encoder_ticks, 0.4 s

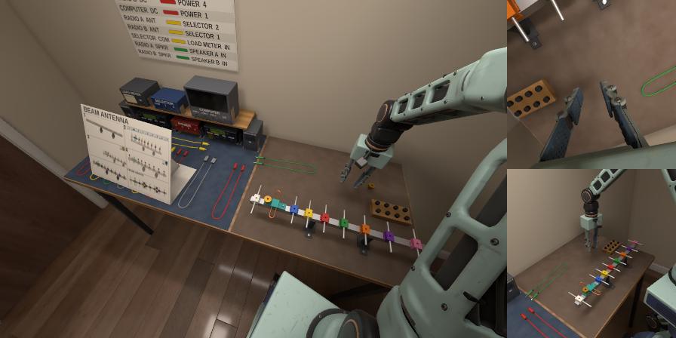R joints -4 31 9 104 -6 46 13, 506 96 113, 0 0 -100, -6 100 0, 36. Torso joints 345. Head 33 52. Camera -17 176 675, 52 34 -78, 55 -84 0
2000,2397,2152,3231,1974,2570,2196,36,345,2426,2634

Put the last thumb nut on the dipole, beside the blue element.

2088,2512,2159,3083,1951,2602,2025,36,345,2424,2634
